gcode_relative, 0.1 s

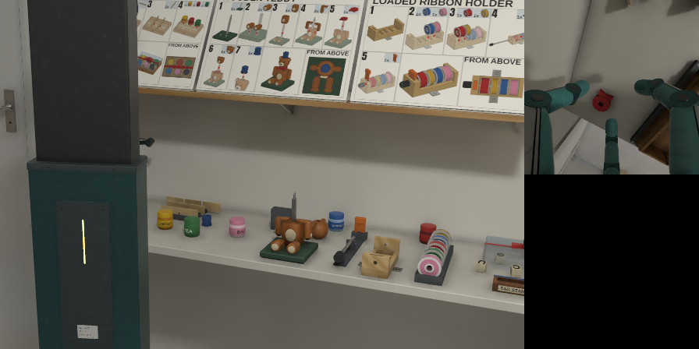R 495 82 88, 23 -4 -97, -89 40 -23, 67, tips 0 -41 152, 37 21 153, -36 21 153. Base. Camera -1573 -461 641, 97 6 -24, 6 -100 2

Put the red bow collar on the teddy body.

G91 G1 X7.5 Y13.9 Z-10.4 A0.1 B3.2 C3.7 S66.8
